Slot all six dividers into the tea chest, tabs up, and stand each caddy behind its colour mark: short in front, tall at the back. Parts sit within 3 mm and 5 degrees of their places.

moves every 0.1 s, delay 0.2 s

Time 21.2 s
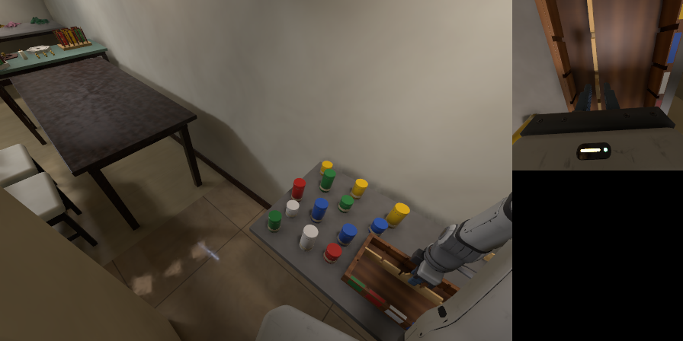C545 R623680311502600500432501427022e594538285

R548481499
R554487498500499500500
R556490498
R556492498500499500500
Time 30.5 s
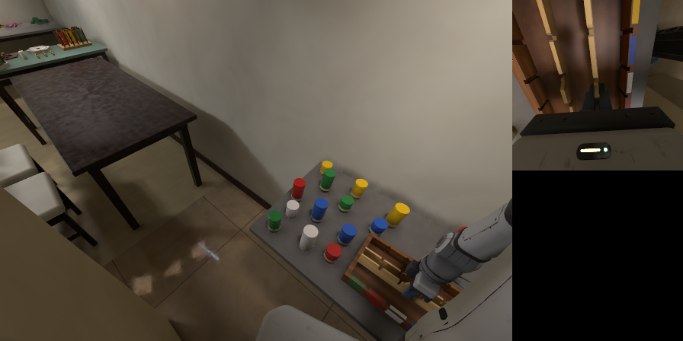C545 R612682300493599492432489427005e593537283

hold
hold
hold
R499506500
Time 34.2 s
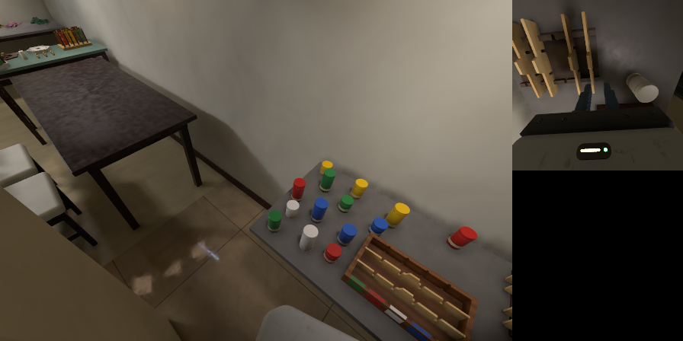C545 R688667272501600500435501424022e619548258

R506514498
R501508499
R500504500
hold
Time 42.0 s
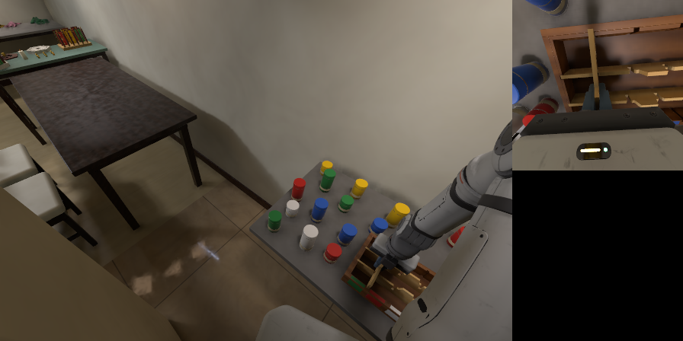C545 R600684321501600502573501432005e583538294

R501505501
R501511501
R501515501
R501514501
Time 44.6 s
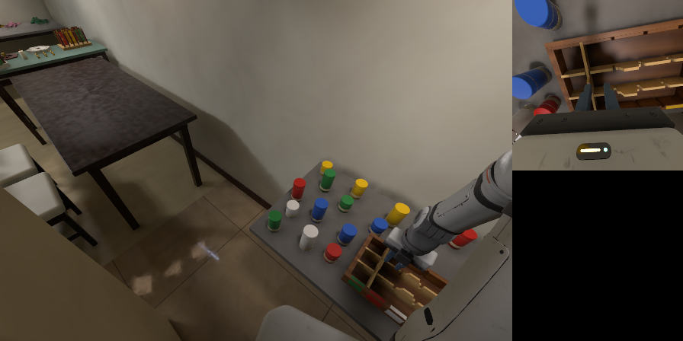C545 R608672319501600502566501425022e580531283

R544492480499519500500
R544494481499519500500
R544495481500519500500
R544495480500519500500
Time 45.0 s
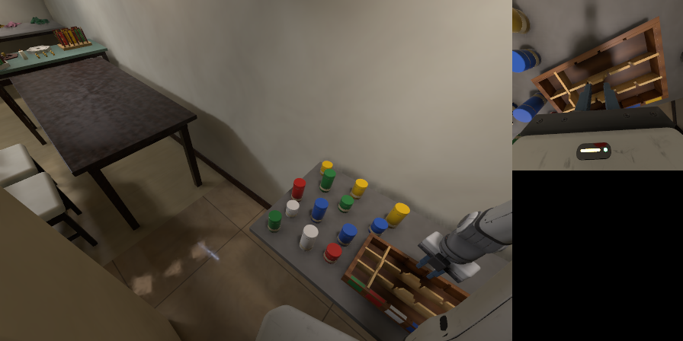C545 R626667310501600502543501410022e587530276

R544496480499519500500
R544497481499519499500
R543498481500519499500
R543498480500519500500
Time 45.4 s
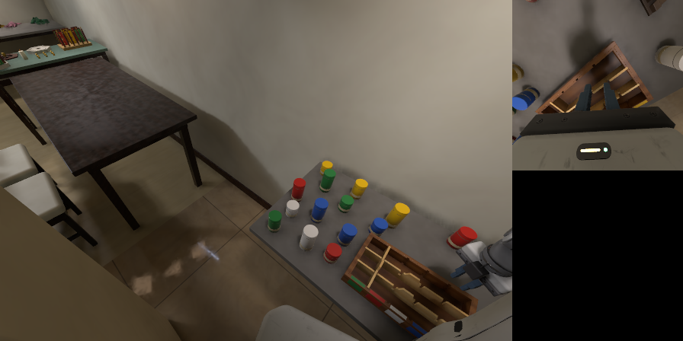C545 R645665302501600501517501401022e595533272

R544498481500519500500
R544499481500519500500
R543500481500519500500
R544501480499519500500
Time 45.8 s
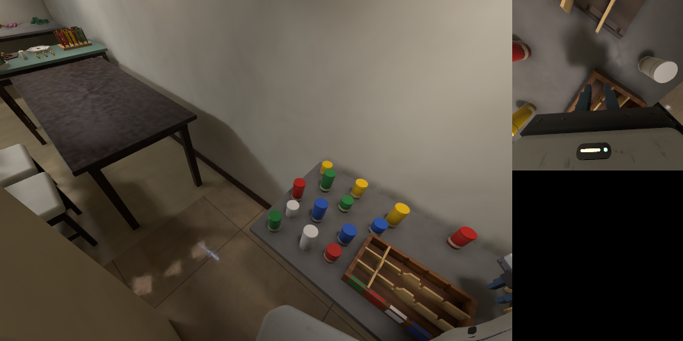C545 R663664294501600501489501401022e604538268

R544502481499519499500
R544504481500519499500
R543507481500519500500
R542511481500518500500
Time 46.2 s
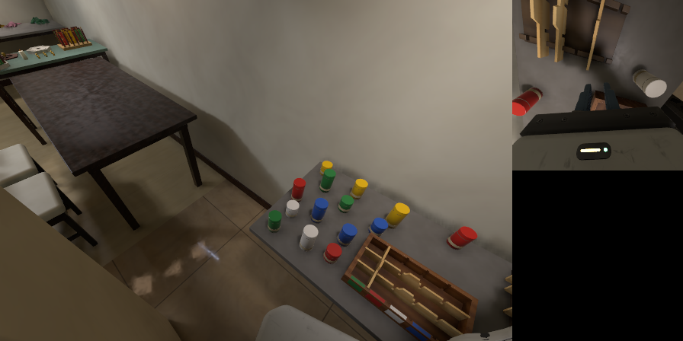C545 R681664286501600500462501408022e614545264

R536517484500515500500
R527520488500512499500
R515519493500507499500
R505514498
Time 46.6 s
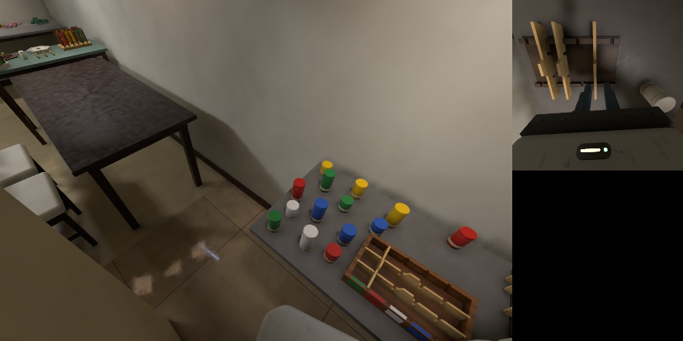C545 R698669278500600500440501420022e625555261

R500508500
R499504500
hold
R500500500
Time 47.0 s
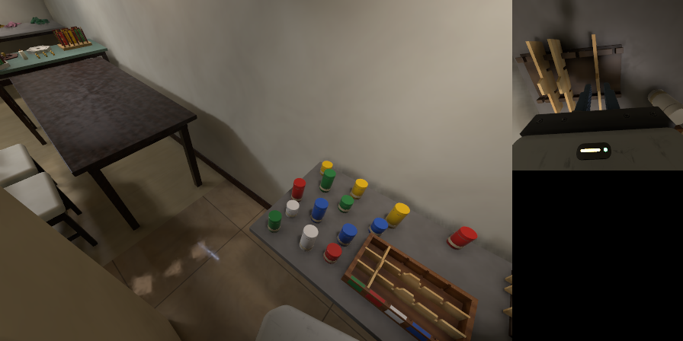C545 R702675277501600500435501424022e629561261

hold
hold
R500506500
R500514500
R500525500
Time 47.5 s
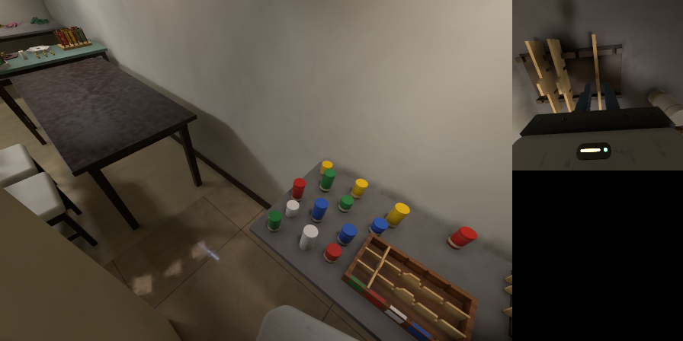C545 R703676277501600500435501424022e629561261

R500531500
R499528500
R500520500500500500491
R500511500
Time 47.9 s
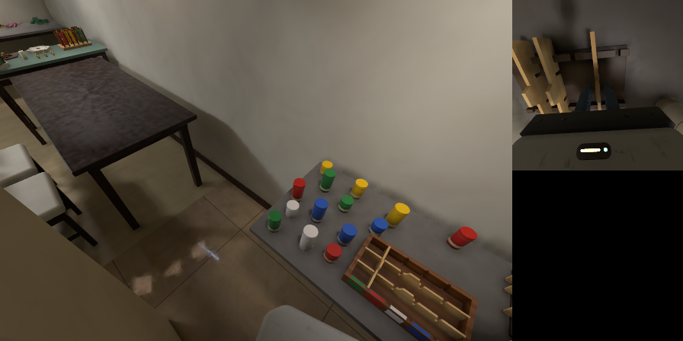C545 R702686277501600500435501424022e632566261

R500505500
hold
hold
R500500500500500500487
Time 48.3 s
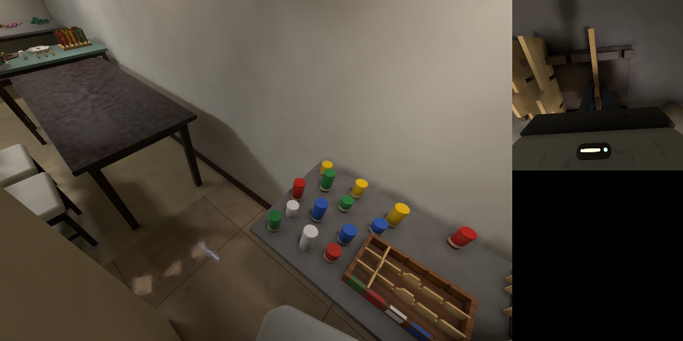C545 R702691277501600500435501424013e634570262

hold
hold
hold
R500499500
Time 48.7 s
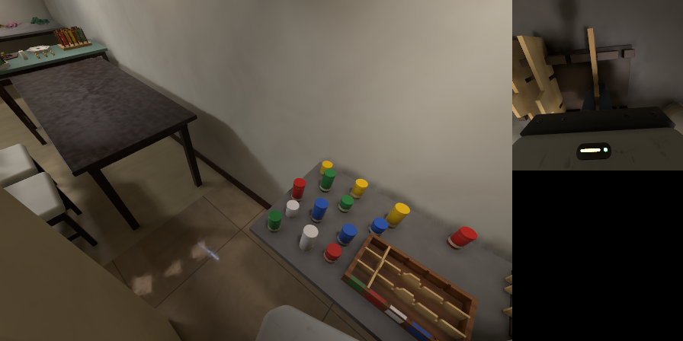C545 R702691277501600500435501424005e634570262

R500495500
R500488500
R500479500
R500473500
R500476500
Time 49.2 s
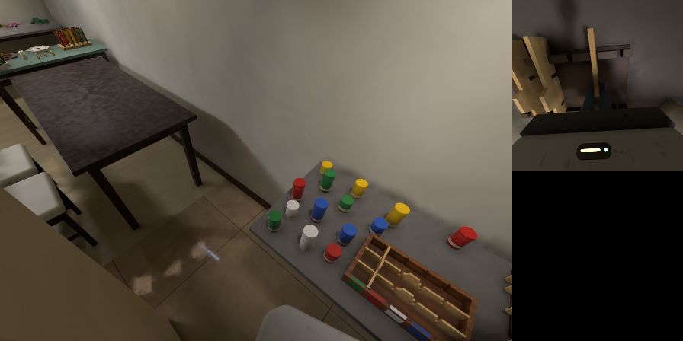C545 R702687277501600500435501424005e634568262

R500483500
R500492500
hold
hold
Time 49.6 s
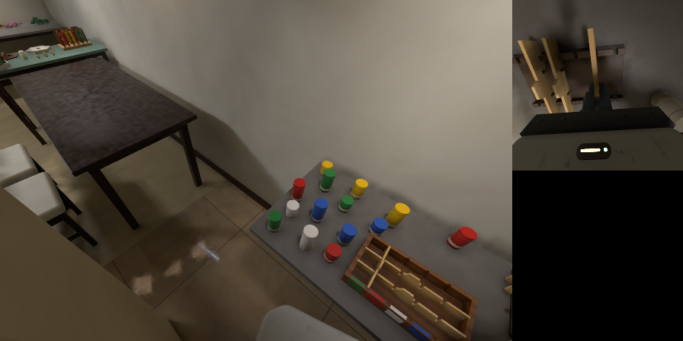C545 R702679277501600500435501424005e631563261

R498495500
R495488501500498500500
R485481505501493500500
R475479510502488500500
R466481514502483500500
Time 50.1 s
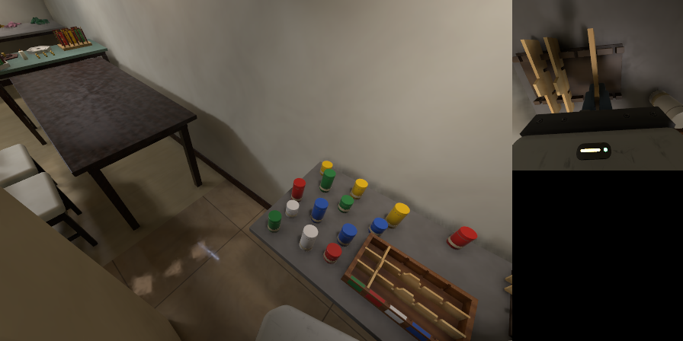C545 R701676277501600500436501423005e629561261

R461485515502481501500
R459489515502480501500
R459492516503480501500
R459494516503480501500
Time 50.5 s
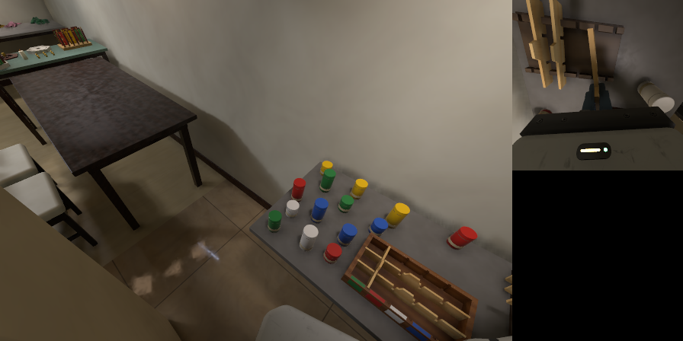C545 R689669282501600503454503411005e620550262

R459495516503480501500
R458496515502481500500
R458497516502481500500
R458497516503480501500
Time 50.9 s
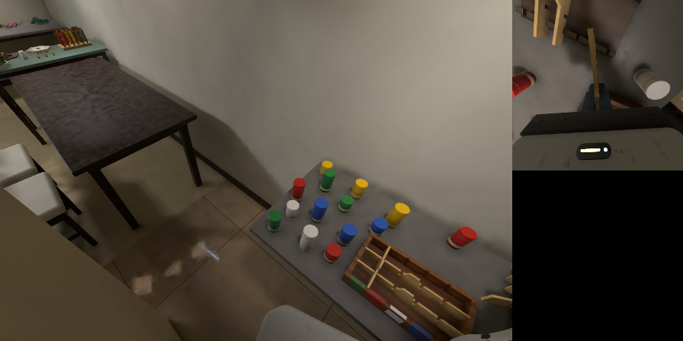C545 R671666289499600507482507402005e610541264

R459498515503480501500
R459499515503480501500
R459500515502480500500
R459501516502480500500
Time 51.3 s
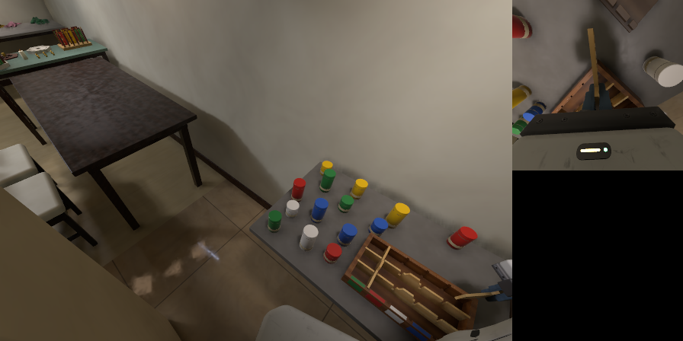C545 R654665295496599510510510401005e601535266

R458501516503480501500
R458503515503480501500
R458505515503481501500
R459508515503481500500
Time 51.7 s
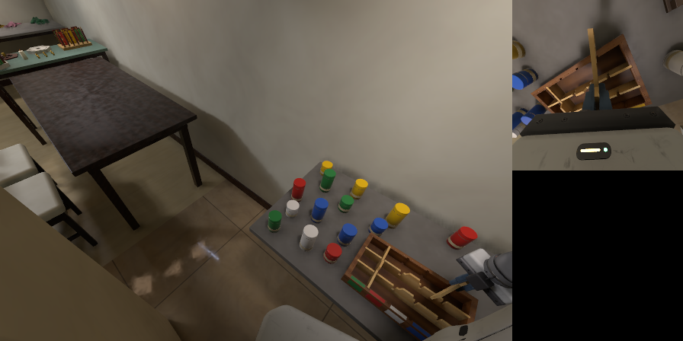C545 R636666302493599511539513409005e594531269

R460512515502481500500
R464518513502483501500
R471523510502486501500
R484521506501492500500
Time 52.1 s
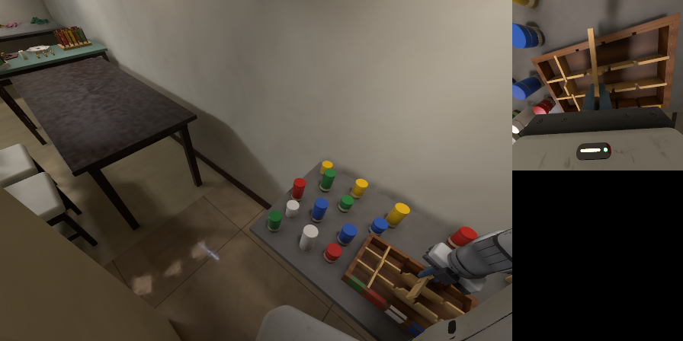C545 R619669308490599512563516424005e588530273

R494517502501497500500
R499510500
R500505499
hold
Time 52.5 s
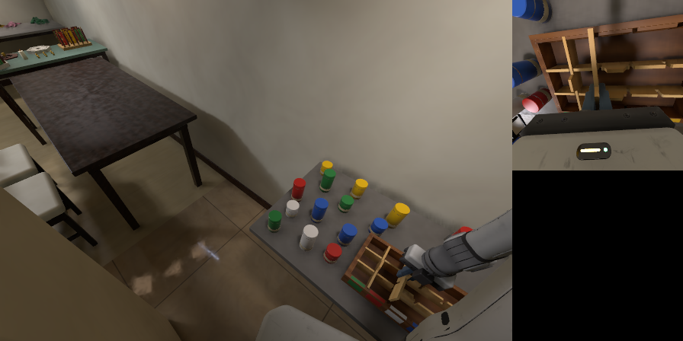C545 R611678311488598513572518433005e591534280

hold
hold
hold
hold
R500503500
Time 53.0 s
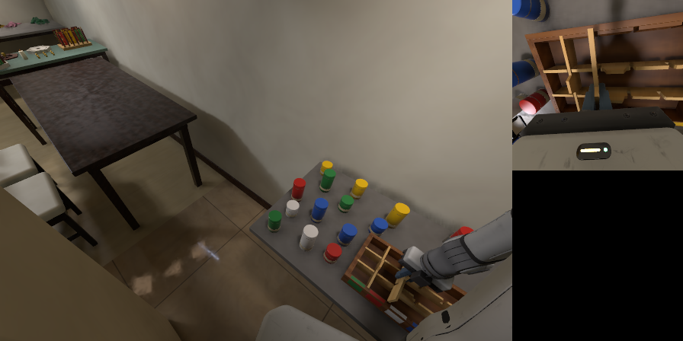C545 R611679311488598513572518433005e592535281

R501505501
R501505501499500500500
R501503500
R502502498
R502502497
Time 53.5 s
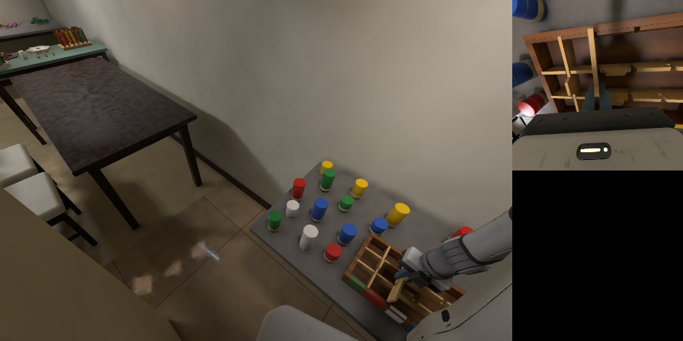C545 R611681311487598513572518433005e593536282

R501503498497500498500
R500504500494500494500
R500505500492500491500
R500505501492500491500
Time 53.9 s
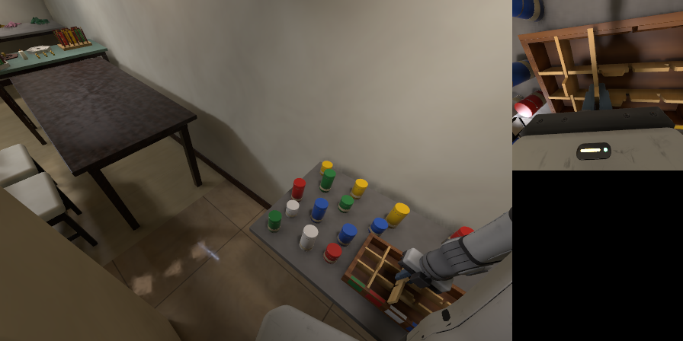C545 R611682311489599511572516433005e593537283

R499503501495500494500
hold
hold
hold
